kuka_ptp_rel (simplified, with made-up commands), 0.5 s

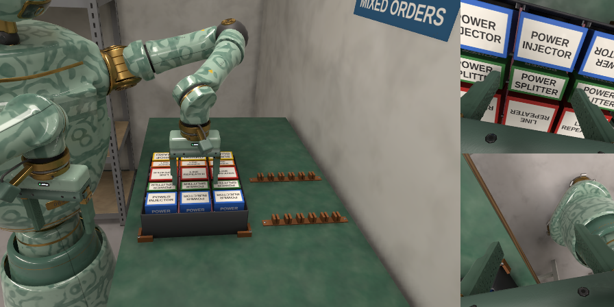R joints 98 24 -79 124 -133 125 105, 382 -60 126, 1 0 -100, -76 -64 0, 86. L joints -48 125 58 129 124 -88 54, 413 235 108, 0 0 -100, -64 -77 0, 86. Torso joints 228. Base. Camera 910 -203 558, -58 65 -49, 73 68 5

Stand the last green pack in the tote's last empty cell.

R: PTP_REL {A1 -0.09, A2 0.02, A3 -0.07, A4 -0.08, A5 -0.04, A6 -0.08, A7 -0.06}
L: PTP_REL {A1 1.65, A2 -0.51, A3 1.63, A4 -20.76, A5 10.25, A6 -9.10, A7 -17.41}
L: GRIP(91.7)
